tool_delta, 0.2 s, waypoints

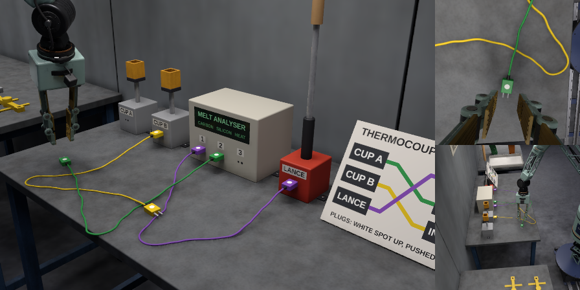R -438 486 1219, -15 97 21, -83 -1 -55, 38. Base. Camera 585, 0 39 92, 100 0 0

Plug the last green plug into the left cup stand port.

R500499499501499500500
